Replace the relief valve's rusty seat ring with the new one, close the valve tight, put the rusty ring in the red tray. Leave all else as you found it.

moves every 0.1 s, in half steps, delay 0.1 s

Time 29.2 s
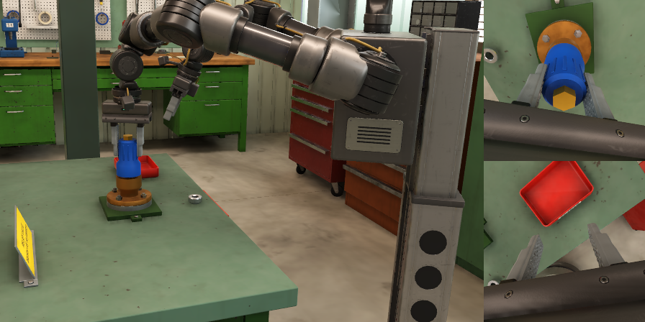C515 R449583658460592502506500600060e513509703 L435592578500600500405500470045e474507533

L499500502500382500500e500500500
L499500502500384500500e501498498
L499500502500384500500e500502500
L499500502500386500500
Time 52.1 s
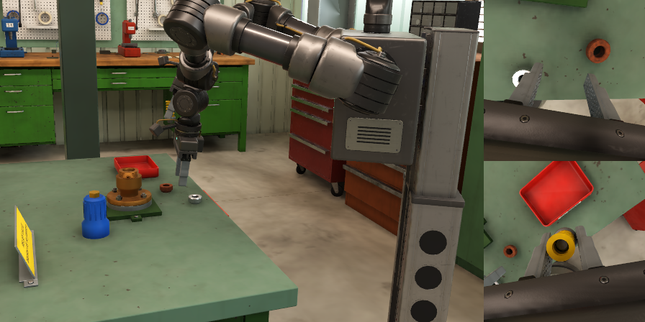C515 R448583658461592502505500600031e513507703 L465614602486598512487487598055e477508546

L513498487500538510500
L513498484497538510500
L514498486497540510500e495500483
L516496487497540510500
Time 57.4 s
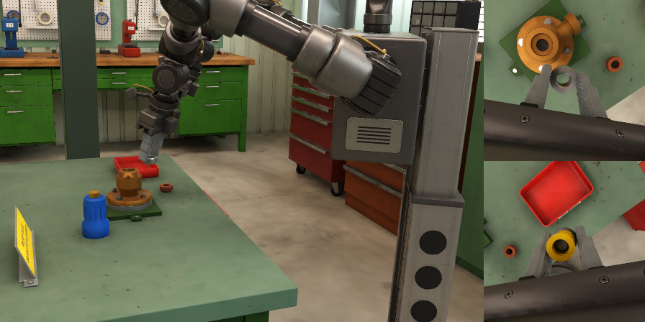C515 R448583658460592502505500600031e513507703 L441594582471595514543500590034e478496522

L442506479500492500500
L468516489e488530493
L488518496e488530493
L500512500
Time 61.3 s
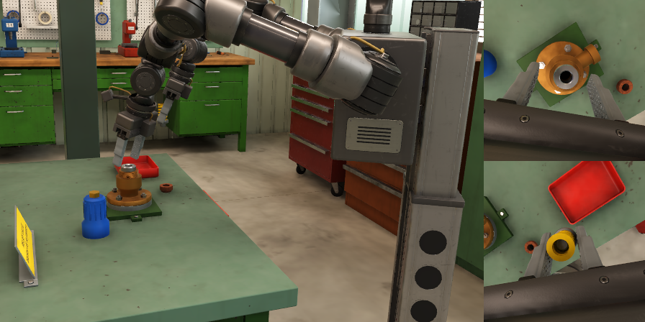C515 R444583636461592498495500600031e503505684 L433594576473595512537499593064e476501517

R478500384500474500500 L483500422498474483500
R479502383500472500500 L485504423498472480500
R479504383499474502500e478504410 L487508427499470479500
R478506387499474502500e482506411 L487508430498468480500e495524478
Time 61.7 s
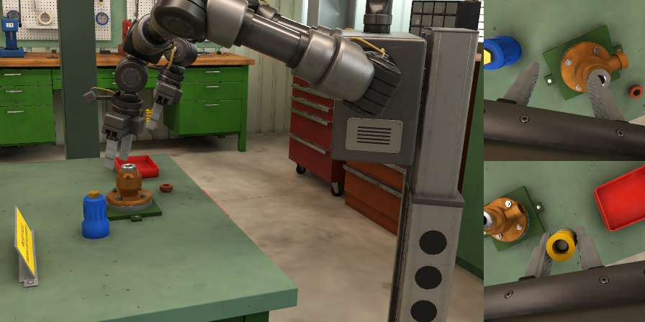C515 R440583613463592492477500597031e498506666 L429594561483598507520496598064e476502510

R477508386499476502500e484510405 L487510427495468481500e493526484
R478512387499478502500 L485512423494470482500
R480520394499484502500 L484512425494474485500
R483528406499488502500 L484514431494480488500
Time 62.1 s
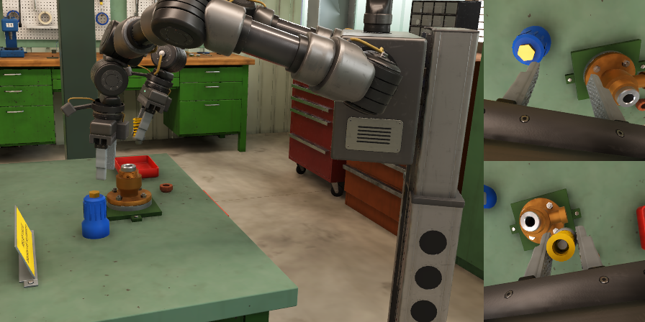C515 R435585590464592485462500593031e495510646 L426596546495600502498497600064e475507506

R488532436500492503500 L490510448496488492500
R493532464500494503500 L494506467498494496500
R499530489 L497500487498496499500
R501526498
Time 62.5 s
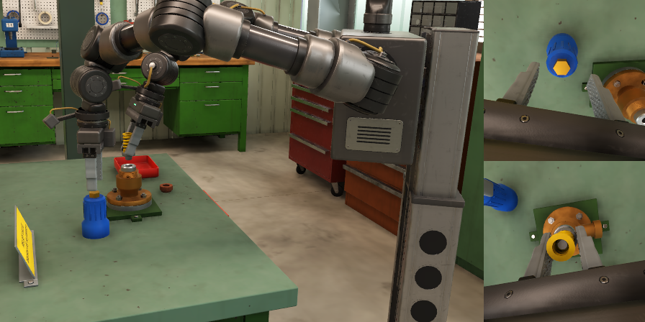C515 R433592578464592484457499590031e495515637 L424598536500600500490500599064e475509505

R502522501 L500498503
R500518500
R500510500
hold
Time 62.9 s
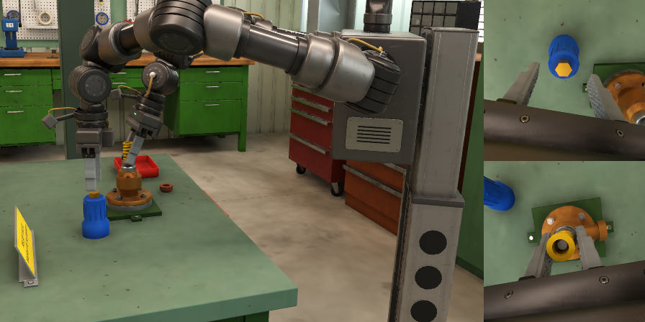C515 R433597578464592483457500590031e494518637 L424598537500600500489500599064e475509505

L502500501
hold
hold
R500500500498500499529 L500508500
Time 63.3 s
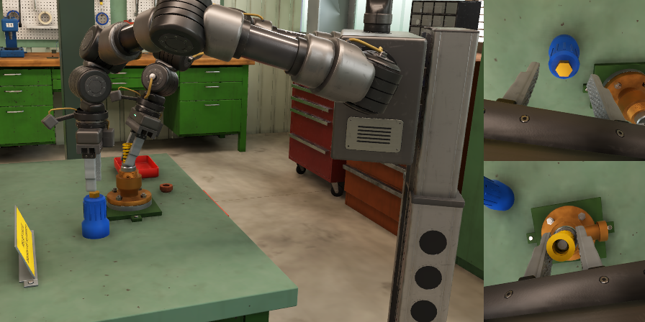C515 R433597578464592483457500590031e494518637 L424598537500600500489500599064e475509505

L500518500
R500500500500500500500 L500536500
R502498501 L500550500e490542497
R504492501 L501560498
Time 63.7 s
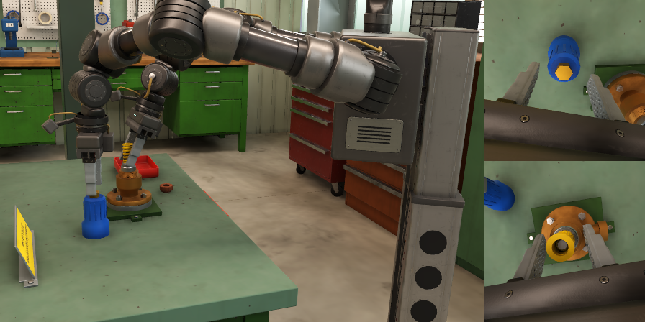C515 R433597578464592483457500590060e494518637 L424603537500600500489500599064e474513505

R507482503 L501560498
R513466506 L500546500
R518454509 L502528501
R516458508
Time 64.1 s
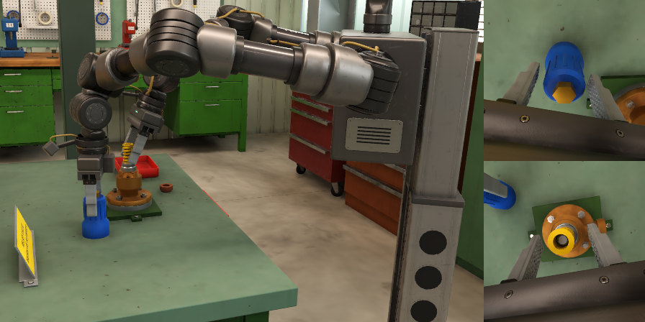C515 R435592579464592483457500590060e495514640 L424613537500600500489500599064e472520505

R513470506 L502502501
R506488502
hold
hold
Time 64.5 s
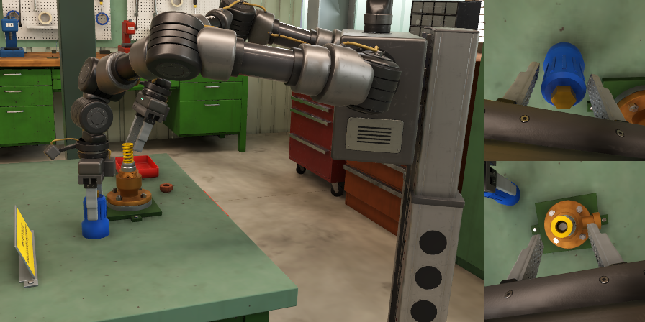C515 R437587580464592483457500590060e495511641 L424614537500600500489500599064e472520505

hold
hold
R506492502500500500496 L500500500500500500460
R509488508 L500500500500500500460
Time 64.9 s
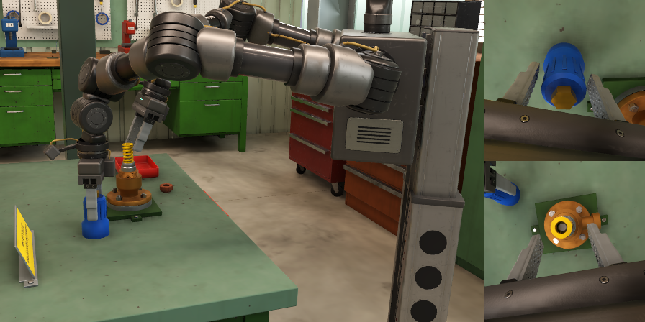C515 R437587580464592483457500590060e495511641 L424614537500600500489500599064e472520505

R518494522500502500500 L500500500500500500460
R526510541500504500500 L502498501500500500460
R535532559500506500500 L502492501500500500460
R537550571500510500500 L502486501500500500490
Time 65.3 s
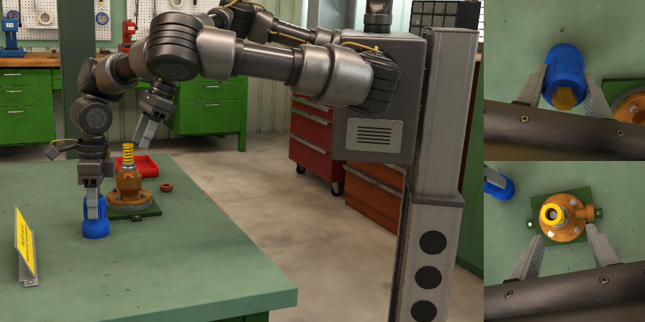C515 R442588587464592484459500591056e495511650 L424614537500600500489500599045e472520505

R541562577500512497500e498524573 L500476503500498500490
R541566577500514497500 L502464504500496500490
R539568576500514500500 L504446514500492500500
R537568571500512500500 L509424528500484500500
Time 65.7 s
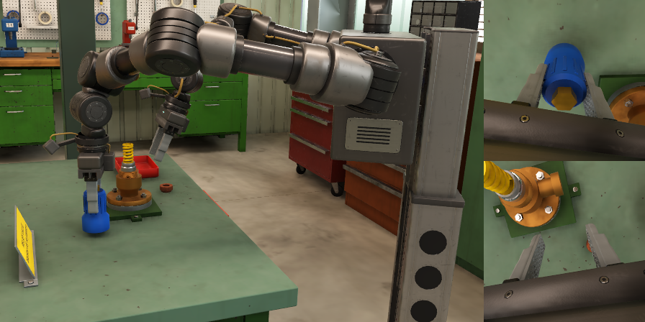C515 R449602602463592487468500595056e495517665 L425608537500600500486500599045e473517505

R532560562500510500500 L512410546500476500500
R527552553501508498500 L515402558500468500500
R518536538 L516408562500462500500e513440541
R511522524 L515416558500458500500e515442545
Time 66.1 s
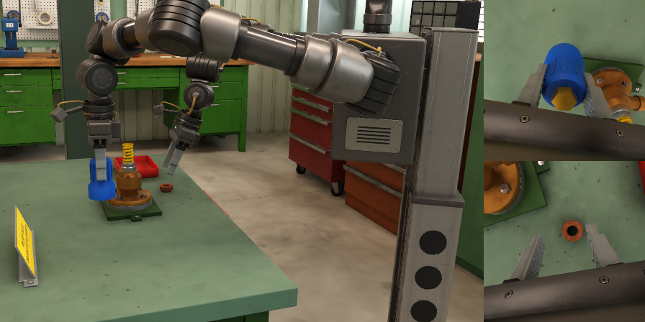C515 R454612613463592489473500596056e495523674 L427590548500600500466500594045e475507511

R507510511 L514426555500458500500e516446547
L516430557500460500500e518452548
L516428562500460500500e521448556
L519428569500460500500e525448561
